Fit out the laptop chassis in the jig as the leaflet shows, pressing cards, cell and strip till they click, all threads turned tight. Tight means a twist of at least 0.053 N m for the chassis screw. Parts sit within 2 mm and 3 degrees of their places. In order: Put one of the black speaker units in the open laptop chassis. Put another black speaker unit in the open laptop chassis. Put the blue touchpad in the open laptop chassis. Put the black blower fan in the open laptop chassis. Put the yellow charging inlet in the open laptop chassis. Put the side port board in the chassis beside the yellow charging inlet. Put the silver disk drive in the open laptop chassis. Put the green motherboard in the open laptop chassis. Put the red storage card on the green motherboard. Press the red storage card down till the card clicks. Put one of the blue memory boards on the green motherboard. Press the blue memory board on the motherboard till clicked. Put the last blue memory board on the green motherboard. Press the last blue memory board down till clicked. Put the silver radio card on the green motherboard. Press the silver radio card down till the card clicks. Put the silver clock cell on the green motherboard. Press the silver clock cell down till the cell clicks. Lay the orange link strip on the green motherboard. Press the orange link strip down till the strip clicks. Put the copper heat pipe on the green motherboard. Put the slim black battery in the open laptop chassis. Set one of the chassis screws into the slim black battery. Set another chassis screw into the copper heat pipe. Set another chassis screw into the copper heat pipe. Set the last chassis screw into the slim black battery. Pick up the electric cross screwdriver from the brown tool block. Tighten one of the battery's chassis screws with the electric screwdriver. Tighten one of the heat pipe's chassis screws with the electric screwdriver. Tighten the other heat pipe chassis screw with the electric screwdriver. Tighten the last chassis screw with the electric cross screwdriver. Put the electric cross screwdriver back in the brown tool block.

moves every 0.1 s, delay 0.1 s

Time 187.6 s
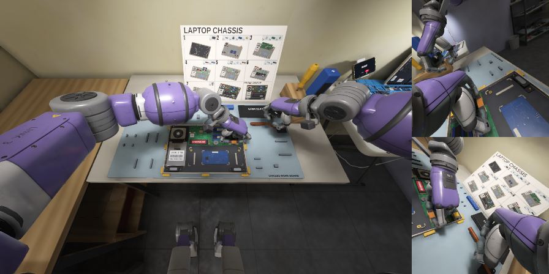C560 R561607328499600500451499587005t518532606i518562608m507544574r490540566e620543250 L527624315502599486400503502023t517480607i517428608m507456566r490458558e436559298 E500560

L500503500494500499500
L500504500495500499500
L500504500
L500502500
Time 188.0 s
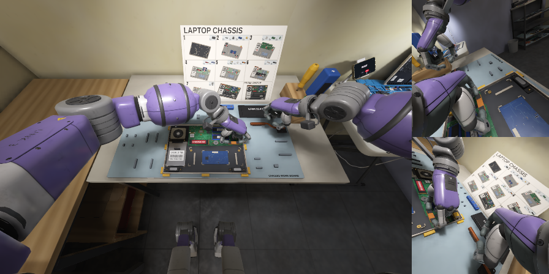C560 R561607328499600500451499587005t518532606i518562608m507544574r490540566e620543250 L527625315503598479400504502023t517480607i517428608m507456566r490458559e437561297 E500560

hold
Li501505499
Lt499496499i501506498m500500499r500499499
Lt500497499i501505499
Lt500499500i500502500r500500499
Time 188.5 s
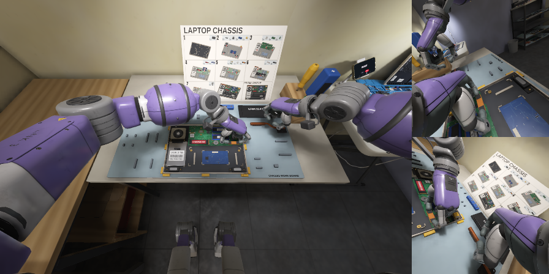C560 R561607328499600500451499587005t518532606i518562608m507544574r490540566e620543250 L527625315503598479400504502023t517480606i517428608m507456566r490458559e437561297 E500560

Lt500501500i500499500m500500501r500501501
Lt500502500i500498500m500500501
Lt499503500i500497500
Lt500502500
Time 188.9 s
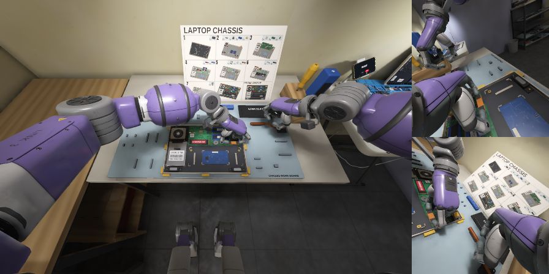C560 R561607328499600500451499587005t518532606i518562608m507544574r490540566e620543250 L527625315503598479400504502024t517480606i517427608m507456566r490459559e437561297 E500560

Li499498499m500500503r500501503
Lt499500500m500500505r500501505
Lt499500500m500500506r500501505
L500497500m500500505r500500504
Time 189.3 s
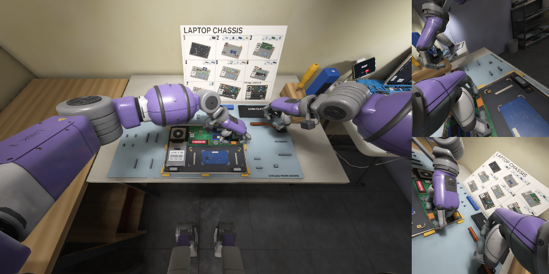C560 R561607328499600500451499587005t518532606i518562608m507544574r490540566e620543250 L527625315503598479400504502027t517482606i516424608m507456569r490460562e437561297 E500560

L500494500
hold
L500498501
hold
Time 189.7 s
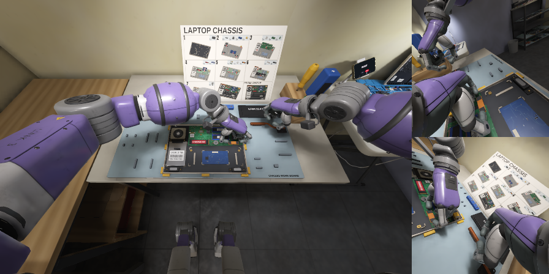C560 R561607328499600500451499587005t518532606i518562608m507544574r490540566e620543250 L527624315503598479400504502027t516482607i516424607m507456574r490460566e437561297 E500560

hold
L500500499502500500500t500497500i500503500
L500500499505500501500t501492500i501508500
L500500499507500501500t501488500i501512500
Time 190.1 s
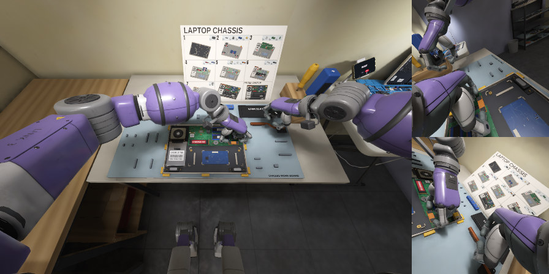C560 R561607328499600500451499587005t518532606i518562608m507544574r490540566e620543250 L527624315503598480400504502027t516482607i516424607m507456574r490460566e437560297 E500560

L500499500509500502500i501507500
L500500499509499502500t501494500i501505500
L500500499509499502500t500505499i500502499e496491504
L500500499507500501500t500498497i501510496m500500498r500500498
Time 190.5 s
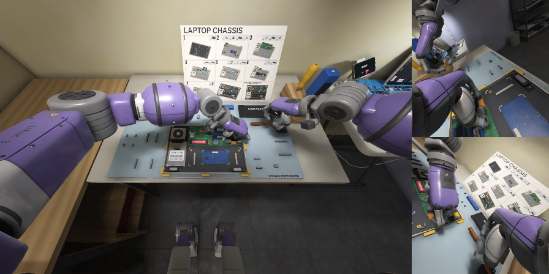C560 R561607328499600500451499587005t518532606i518562608m507544574r490540566e620543250 L527623315501600492400501502010t517470607i518434608m507456574r490460566e435558298 E500560

L500500500505500500500t500502500i500501501m500500501r500500501
L500501500503500500500t501498500i500499501r500500501
L500504500t500500501i499498502r500500501
L500505500t501492497i502508496m500500498r500500498
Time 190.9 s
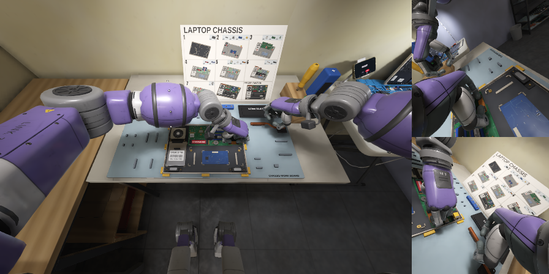C560 R561607328499600500451499587005t518532606i518562608m507544574r490540566e620543250 L527623315500600500400500501009t517472606i518438607m507456574r490460566e434556299 E500560

L500506500t500499500i500499500m499500500r500501500
L499507500t500500501r500500501
L499508499i498493504m500500501r500500501
L499510500t500503503i498493504
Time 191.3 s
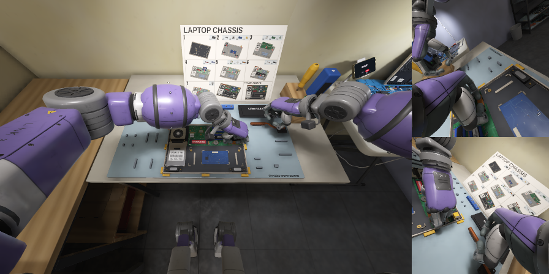C560 R561607328499600500451499587005t518532606i518562608m507544574r490540566e620543250 L527624315500600500400500501003t518467604i519441605m506456574r490460566e435557298 E500560

L499511500t500504503i498493504
Lt500505504i498492505
Li498491505
Lt500506505i498490506
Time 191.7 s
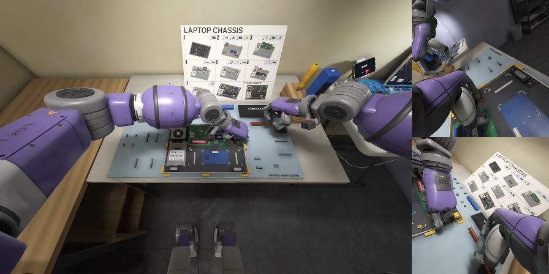C560 R561607328500600500451499587005t518532606i518562608m507544574r490540566e620543251 L528625316501600500400501501004t518467604i519440605m506456574r490460566e435557298 E500560

Li497490506
R501501501t500499500i500501500 L498510499t499508505i497488505
R503503503500505500500 L496502499t499509505i497487505
R505507507499512500500 L493492500t499510505i497487505
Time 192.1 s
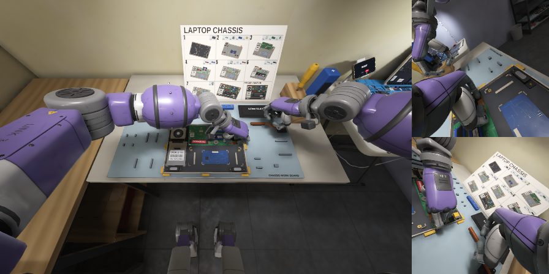C560 R562607328499600500452499587006t518532606i518562608m507544574r490540566e620543251 L528624316501600500400501501007t517468605i518436607m506456574r490460566e435557298 E500560

R506508508499521501500 L481485503500498501500
R507509508500530501500 L465481505500495500500t500501500i499497501e466484495
R506508507500536501500 L452484506500491500500t501496497i501507497e456484489
R505508507500538501500 L449489506499488500500t501495497i502509497e454488484
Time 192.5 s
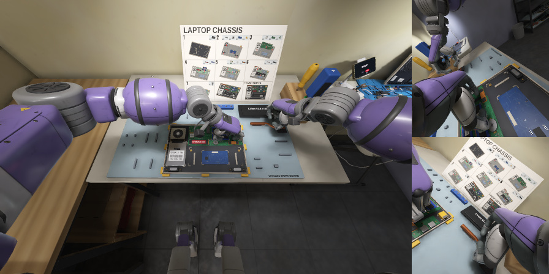C560 R564611331498600500483500599007t518532606i518563608m507544574r490540566e618546251 L517618317500600501400500496021t517477609i516426611m506456574r490460566e426553297 E500560

R505508507500540502500e488519515 L449493507499486500500e455491480
R505508507501540502500 L450495507500484500500t500498499i501503499e458492477
R506509507501539501500 L450494507500482500500t500499499i500501499
R506511506501537500500 L450495506499480500500
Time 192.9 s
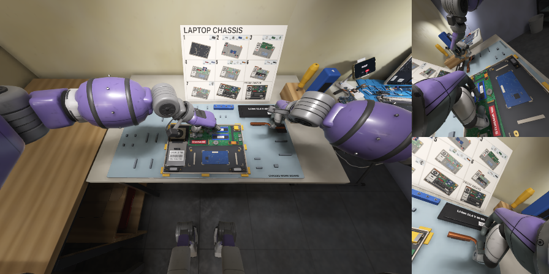C560 R566614334495600502539500592007t518532606i518563608m507544574r490540566e614553257 L496615320500600501403500475012t518472607i518434608m506456574r490460566e408549290 E500560

R504513504500529500500 L451495506499479501500
R502516503500519500500 L451495507500479501500
R502513502500509500500 L452495506500479500500
R501507501 L452495506500479500500
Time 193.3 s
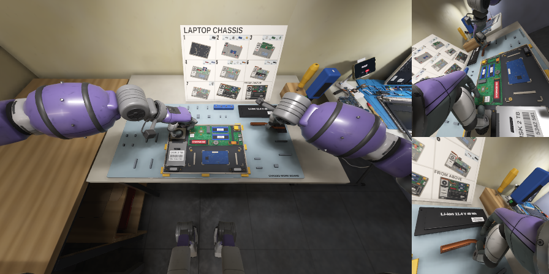C560 R568620336495600504569500572007t518531606i518563608m507544574r490540566e607562262 L475613322500600500415500447011t518472606i517434608m506456574r490460566e393546277 E500560

L452495507500480500500e478487472
L451495507500481500500
L449494507500482500500
L449494506499484501500
